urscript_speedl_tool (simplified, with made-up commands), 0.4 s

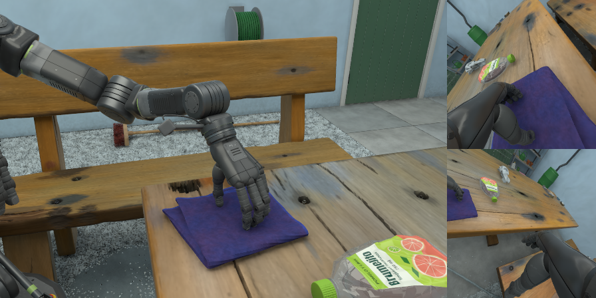R -290 235 396, 0 100 0, 87 0 -50, 96, tips 15 -12 123, 21 106 124, 4 106 125, -13 107 122, -28 104 102. L 20 437 632, 0 100 0, -61 1 79, 74, tips 14 -2 124, 21 -92 125, 4 -92 125, -12 -92 122, -28 -93 108. Camera 1209, 0 43 90, 100 0 0

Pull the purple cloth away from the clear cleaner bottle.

right: speedl(in_tool([0.000, 0.000, 0.000, 0.00, 0.00, 0.00]), a=5)
right: rq_move(0)
right: set_thumb([0.000, 0.000, 0.000])
right: set_index([0.000, 0.000, 0.000])
right: set_middle([0.000, 0.000, 0.000])
right: set_ring([0.000, 0.000, 0.000])
right: set_little([0.000, 0.000, 0.000])
left: speedl(in_tool([0.007, 0.036, 0.000, 0.00, -0.01, -0.68]), a=5)
left: rq_move(58)
left: set_thumb([0.003, -0.001, 0.003])
left: set_index([0.000, 0.000, 0.000])
left: set_middle([0.000, 0.000, 0.000])
left: set_ring([0.000, 0.000, 0.000])
left: set_little([0.000, 0.000, 0.000])
